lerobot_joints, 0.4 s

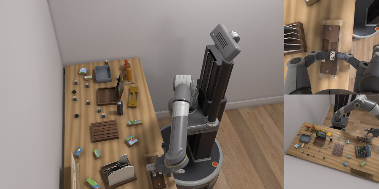R joints -57 33 14 76 -60 111 -141, 355 464 63, 15 -40 -91, -99 -1 -15, 28, tips 0 -27 158, 30 123 158, 0 24 160, -30 125 157. Torso joints 513. Base. Camera 613 1255 1433, -14 -69 -71, -98 19 1
{"j1.pos": -57.0, "j2.pos": 33.3, "j3.pos": 13.9, "j4.pos": 76.1, "j5.pos": -59.6, "j6.pos": 111.4, "j7.pos": -141.5, "grip.pos": 18, "thumb_x.pos": 0.0, "thumb_y.pos": -27.0, "thumb_z.pos": 157.8, "index_x.pos": 30.3, "index_y.pos": 123.3, "index_z.pos": 157.8, "middle_x.pos": 0.0, "middle_y.pos": 24.4, "middle_z.pos": 159.9, "ring_x.pos": -30.3, "ring_y.pos": 124.6, "ring_z.pos": 157.1, "t1.pos": 513.0, "forward.pos": 0.0, "left.pos": 0.0, "turn_left.pos": 0.0}

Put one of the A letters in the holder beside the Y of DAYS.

{"j1.pos": -48.6, "j2.pos": 22.7, "j3.pos": 15.1, "j4.pos": 86.6, "j5.pos": -49.0, "j6.pos": 93.5, "j7.pos": -127.9, "grip.pos": 19, "thumb_x.pos": 0.0, "thumb_y.pos": -27.4, "thumb_z.pos": 157.5, "index_x.pos": 30.3, "index_y.pos": 124.3, "index_z.pos": 156.4, "middle_x.pos": 0.0, "middle_y.pos": 24.5, "middle_z.pos": 159.8, "ring_x.pos": -30.3, "ring_y.pos": 123.6, "ring_z.pos": 157.7, "t1.pos": 513.1, "forward.pos": 0.0, "left.pos": 0.0, "turn_left.pos": 0.0}
